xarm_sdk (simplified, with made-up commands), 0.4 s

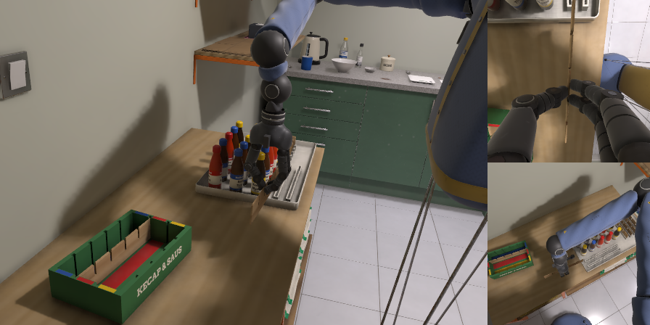R 530 -157 154, 1 -1 -100, -100 1 -1, 0, tips 0 -11 176, 15 9 177, -15 9 177. Base. Camera 288 879 663, 26 -88 -39, -95 -31 7
arm.set_servo_cartesian([530.1, -156.7, 154.0, -179.7, -0.6, -90.5])
arm.set_gripper_position(0)
arm.move_thumb(0.0, -10.9, 175.7)
arm.move_index(15.2, 9.1, 177.3)
arm.move_middle(-15.2, 9.3, 177.2)
base.move(0.0, 0.0, 0.0)

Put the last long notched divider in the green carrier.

arm.set_servo_cartesian([583.0, -69.2, 152.2, -180.5, -0.4, -91.3])
arm.set_gripper_position(3)
arm.move_thumb(0.0, 14.9, 161.6)
arm.move_index(15.2, -10.6, 167.7)
arm.move_middle(-15.2, -10.8, 167.6)
